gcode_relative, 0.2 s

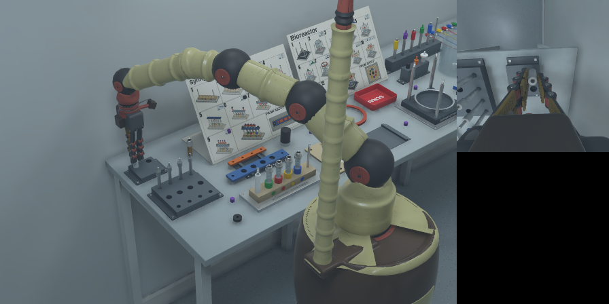R 763 326 73, 0 -1 -100, 100 4 0, 19. Base. Camera -969 1108 1460, 67 -45 -59, -56 -83 -1

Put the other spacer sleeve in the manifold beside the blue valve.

G91 G1 X0.0 Y0.0 Z0.0 A0.0 B0.0 C0.0 S0.1
